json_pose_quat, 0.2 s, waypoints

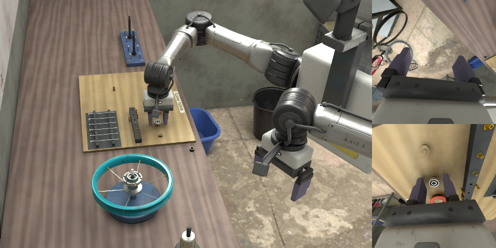R 363 -466 884, 0 0 -100, 86 -51 0, 38. L 500 136 1140, 0 0 -100, 0 -100 0, 94. Base. Camera 1157 561 1830, -54 -60 -60, -77 64 5
{"right": {"position": [0.363, -0.466, 0.884], "rotation": [0.002, 0.870, 0.494, -0.001], "gripper": 0.038}, "left": {"position": [0.500, 0.136, 1.140], "rotation": [0.000, 1.000, 0.000, 0.000], "gripper": 0.094}, "base": [0.000, 0.000, 0.000]}

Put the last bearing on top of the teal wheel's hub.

{"right": {"position": [0.362, -0.466, 0.881]}}
